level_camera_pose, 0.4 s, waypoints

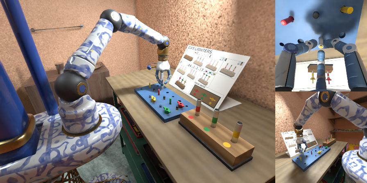R 137 387 869, 0 100 1, 27 -1 96, 20, tips 0 -18 146, 15 9 146, -16 9 146. Base. Camera 456, -3 45 89, 100 6 0
R534597467500600501527499596020t500500500i500500500m500500500 B500500500

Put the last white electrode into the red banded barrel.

R534601467500600501527499596011t500504500i495497500m504498500
